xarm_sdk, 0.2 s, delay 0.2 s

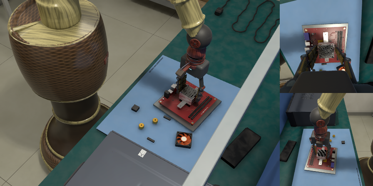R 574 -154 84, 1 0 -100, 85 -53 0, 68. Camera 521 -964 997, -11 64 -76, 99 17 0
arm.set_servo_cartesian([574.4, -154.2, 84.1, 179.7, -0.4, 57.9])
arm.set_gripper_position(439)

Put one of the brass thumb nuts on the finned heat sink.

arm.set_servo_cartesian([574.0, -153.6, 89.3, 179.6, -0.3, 57.9])
